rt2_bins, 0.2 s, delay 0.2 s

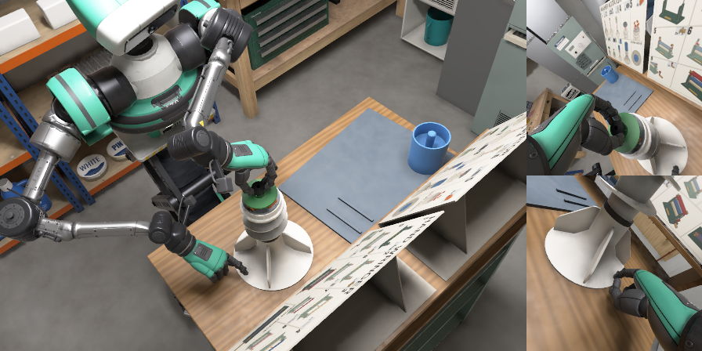R 475 -157 880, 3 2 -100, 87 49 3, 0, tips 33 78 94, 29 110 121, 5 41 64, -10 38 59, -22 38 55. L 521 -20 1172, -1 0 -100, -20 -98 0, 21, tips 16 -29 124, 24 -64 125, 7 -66 126, -10 -40 59, -21 -40 54. Base. Camera 1040 -304 1964, -53 31 -79, 63 77 -12

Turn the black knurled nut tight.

0 128 128 128 128 128 128 255 128 128 128 128 128 128 128 128 128 128 128 128 128 128 128 128 128 128 129 128 42 238 127 128 127 128 128 128 128 128 128 128 128 128 128 127 127 128 128 128
